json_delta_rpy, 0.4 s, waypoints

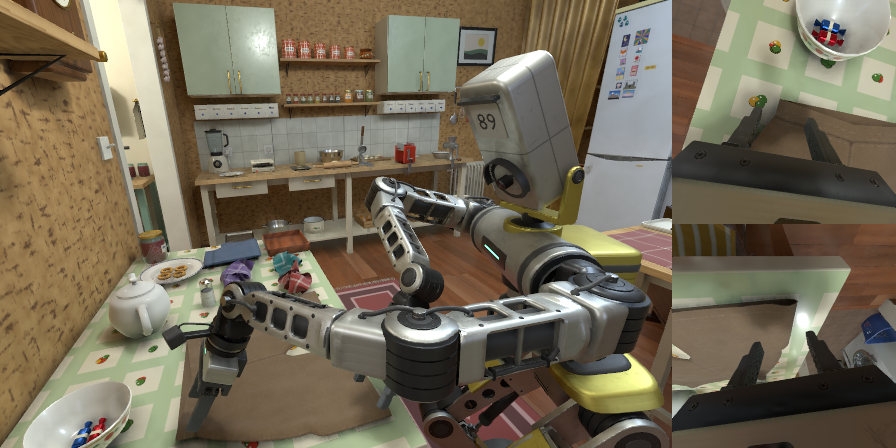R 375 184 809, 44 30 -85, -56 83 0, 60. L 678 231 811, 46 20 -87, 39 -92 0, 60. Base. Camera 399 641 1268, 6 -95 -31, -100 -5 -4

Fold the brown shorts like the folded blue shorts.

{"right": {"position": {"x": -8.5, "y": 3.1, "z": -32.7}, "rotation": {"roll": -1.0, "pitch": 1.7, "yaw": -5.9}, "grip": 0.52}, "left": {"position": {"x": 10.9, "y": -0.5, "z": -33.7}, "grip": 0.52}, "base": {"forward": 0.0, "left": 0.1, "turn_left": 0.0}}
